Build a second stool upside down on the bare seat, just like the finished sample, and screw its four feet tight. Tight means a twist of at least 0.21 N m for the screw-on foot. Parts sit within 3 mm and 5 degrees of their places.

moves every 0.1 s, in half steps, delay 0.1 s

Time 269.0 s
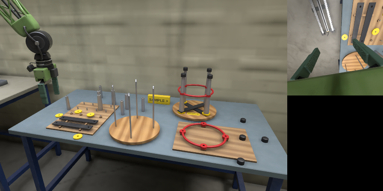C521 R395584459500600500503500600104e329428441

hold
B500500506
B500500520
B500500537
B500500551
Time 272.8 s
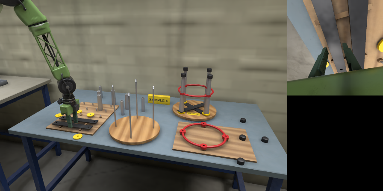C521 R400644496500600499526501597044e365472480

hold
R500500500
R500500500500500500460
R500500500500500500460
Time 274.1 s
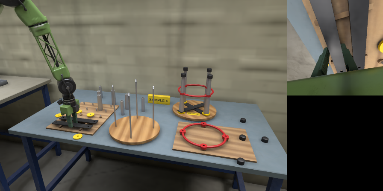C521 R399642496500600499526501597036e364471480

R510406499500512500500
R520394497500522500500
R530394496500534500500
R545400496500538500500
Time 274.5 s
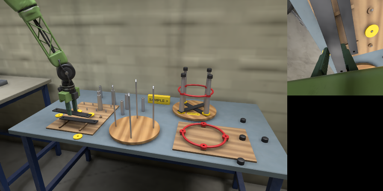C521 R403622496500600500539500592036e355458475

R552402494500540500500
R562408491500542500500
R568414491500542500500
R574424492500542500500
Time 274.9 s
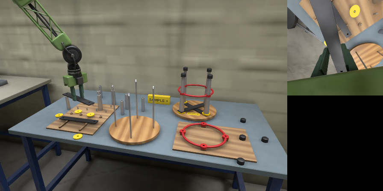C521 R415600494499600500566501575036e348448467

R581428492499540498500
R587434490499540498500
R590440489500542500500
R594450488500542500500
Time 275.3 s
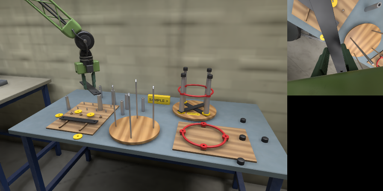C521 R436583492499600499589501546036e351449462

R599456489501540498500
R601462488501540498500
R604470485500542500500
R606482487500540500500
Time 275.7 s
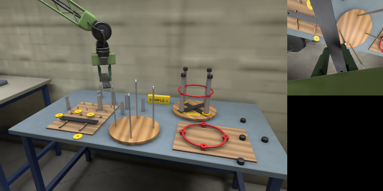C521 R455576490499600500598501519036e358455460

R607494489499538498500
R601508488499532498500
R592520489499522498500
R568524491502512499500
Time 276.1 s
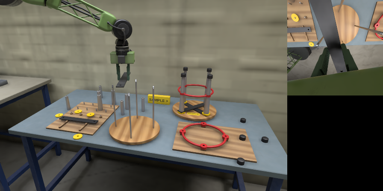C521 R479576487499600500600501492036e372471459

R542520494502504499500
R518508497
R504500501499500498500
hold
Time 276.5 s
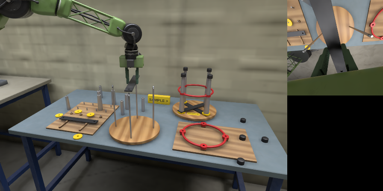C521 R487579486500600500599500489036e380482458

hold
R499506498
R499510498
R500514500
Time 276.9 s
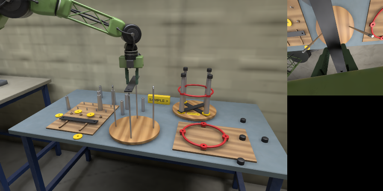C521 R487581486500600500599500489036e380483458

R500512500
R500512500
R500516500
R498524501
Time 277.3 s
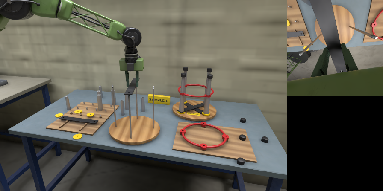C521 R487584486500600500599500489036e381484458

R498534501
R500552500
R500568500
R500580500
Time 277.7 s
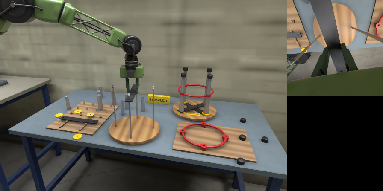C521 R487596486500600500599500489036e384489459

R500582500
R500582500
R499582498
R500584500
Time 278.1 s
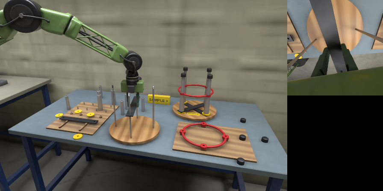C521 R487616486500600500599500489036e388498460

R498584501
R498582501
R500578500
R500566500
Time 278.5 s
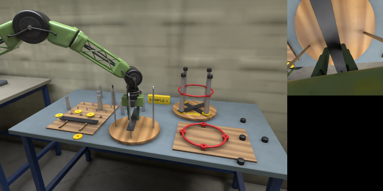C521 R487635486500600500599500489036e393509462

R500550500
R500528500
R500518500
R500508500
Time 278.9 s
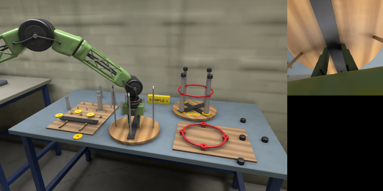C521 R487643486500600500599500489036e395514462

R500500500
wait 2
R500500500500500500515
R500500500500500500508
hold
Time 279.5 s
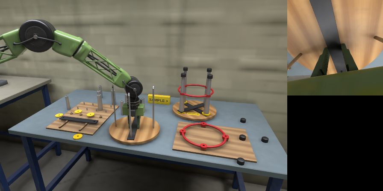C521 R487644486500600500599500489036e395515462

hold
R500492500
R500470500
R500436500
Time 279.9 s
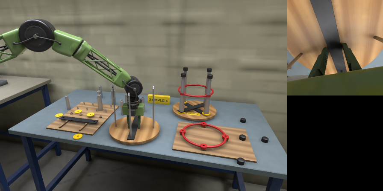C521 R487643486500600500599500489044e395514462

R500404500
R500386500500498500512
R500380500
R499382504502496499500
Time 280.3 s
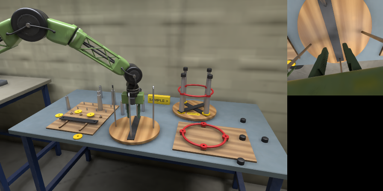C521 R487623486500600500599500489045e390502461

R499386513508490500500
R492404529510484499500
R481436549513480501500
R462470571517476501500
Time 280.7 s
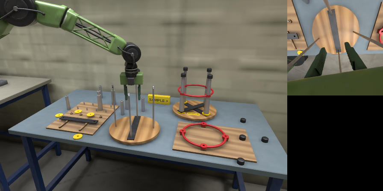C521 R486599489501600505600499496056e384488459

R442502583521472502500
R423520588521468502500
R411532583522466504500
R404536571524466506500
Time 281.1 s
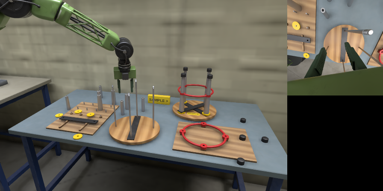C521 R471598509496598520598500521056e376480466

R399536564523466508500
R394536559522466511500
R392538553522466511500
R388536546522466512500
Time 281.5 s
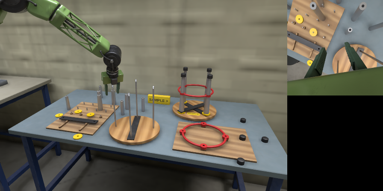C521 R451605521485593532590500543056e373477469

R385534541521466515500
R384534537519466515500
R383532533519464515500
R381532529518464518500
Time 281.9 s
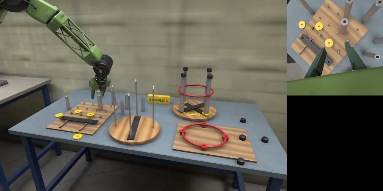C521 R426612530467585540576499565056e371477475

R380532523516466520500
R379532520514466521500
R378530516512466521500
R377530512512466521500
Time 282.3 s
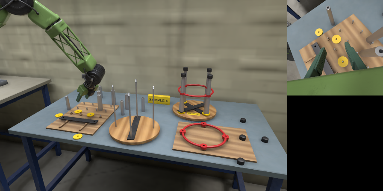C521 R396620536443573537554499584056e370481485

R378530509510466520500
R381534504507470519500
R385538503504476515500
R409538501503484512500
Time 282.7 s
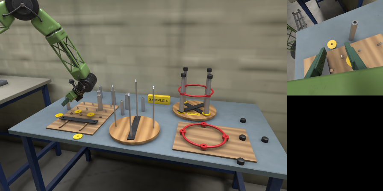C521 R369627538426562527534499594056e368487495

R444538499
R474532497
R491514498
hold
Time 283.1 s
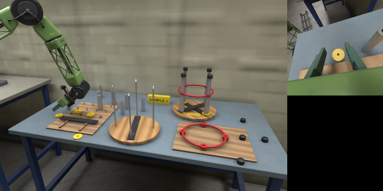C521 R359634538423559524529499596056e368491499

hold
R502520501
R502538501498498501500
R502544501
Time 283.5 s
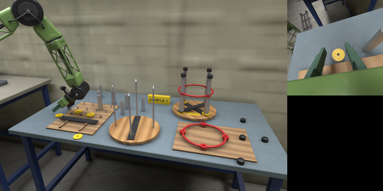C521 R359635538423559524529499596056e369492500

R500536500
R500528500
R500520500
R500510500
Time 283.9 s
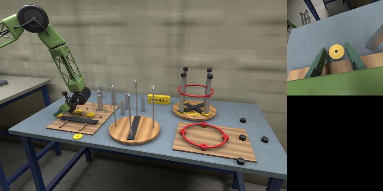C521 R359644538422559523528500596056e372499502

hold
hold
R500500500500500500460
R500500500500500500460
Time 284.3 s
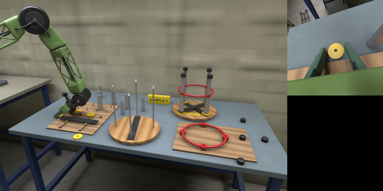C521 R359645538422559523528500596056e372500502

R500500500500500500460
R500500500500500500490
R500500500500500500490
R500500500500500500490
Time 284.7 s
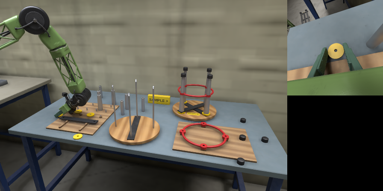C521 R359645538422559523528500596045e372500502

hold
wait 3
R500480500
R503454497
R517426493500504500500
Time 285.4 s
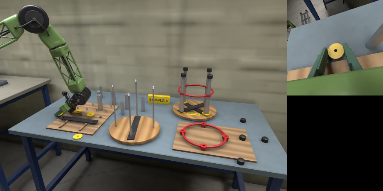C521 R359642538422559523528500596045e371499502

R534410488500508500500
R555404482500512500500
R573408478501518502500
R584418474501526502500
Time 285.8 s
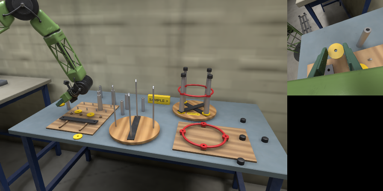C521 R371620534425559530537500593045e368482489

R592424472500530500500
R596430471500530500500
R600436470500530500500
R602438469501530502500
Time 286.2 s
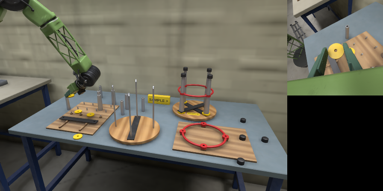C521 R389606529432559544555501584045e369476477

R603440469502530499500
R607446468502530499500
R609448465500530500500
R611452465500532500500
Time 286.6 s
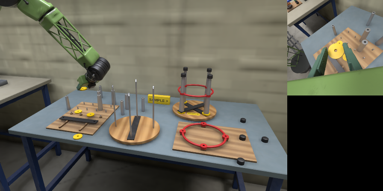C521 R413593522444559558572501569045e372472463

R611454465502532499500
R613458464502530499500
R614462464500530500500
R616464463500532500500
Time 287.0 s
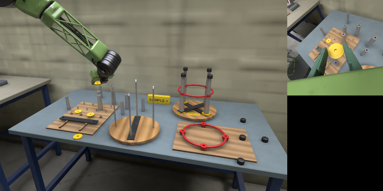C521 R438582514459559570586501550045e375473452

R616466463501532498500
R618472461499530498500
R620474460500532500500
R620480460502532499500
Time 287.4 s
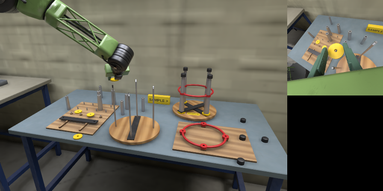C521 R468574504478559578596501526045e382480441

R620486460501532498500
R622492460499530498500
R621498458500526500500
R615508459502520499500
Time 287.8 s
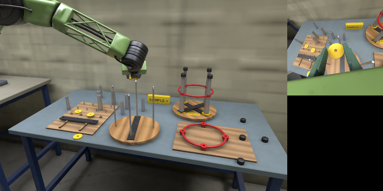C521 R494571495495559580600501505045e390493434

R604516464501516498500
R578520474
R549518482
R523512494
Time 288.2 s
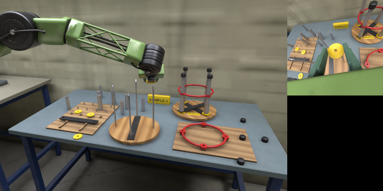C521 R512575488501559581600500498045e399511430

R508504500500502500500
R501500502
hold
hold
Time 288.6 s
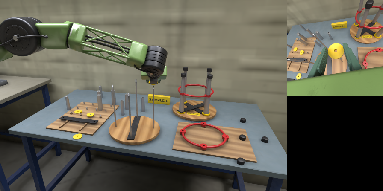C521 R513575488502559581600500498045e399512430

hold
R500508500
R502514499499500498500
R502516501
R500516500
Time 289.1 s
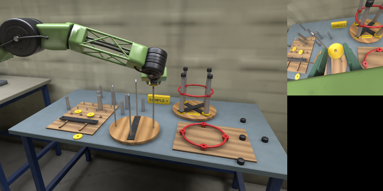C521 R513577488502559581600500498045e400513431

R500518500
R500518500
R500526500
R500538500
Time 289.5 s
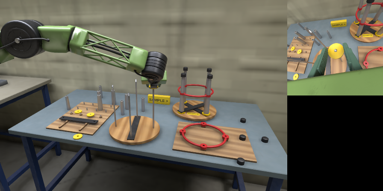C521 R513581488502559581600500498045e400514431

R500556500
R500572500
R500582500
R500586500
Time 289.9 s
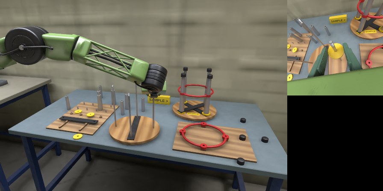C521 R513595488502559581600500498045e402520431

R500586500498502501500
R500588500
R500584500500500500500
R500586500
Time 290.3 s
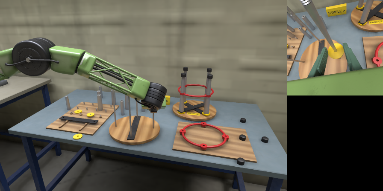C521 R513614488502560580600500497045e405530431

R500586500
R500582500
R500570500
R500552500
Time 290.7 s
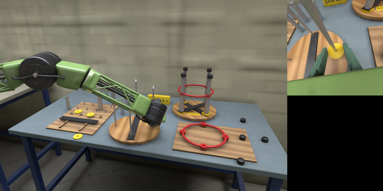C521 R513633488502559580600500497045e408543431

R500532500
R500520500
R500510500
R500504500
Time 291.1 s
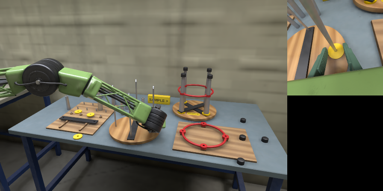C521 R513639488502559580600500497045e409550431

hold
hold
R500500500500500500515
R500500500500500500509
hold
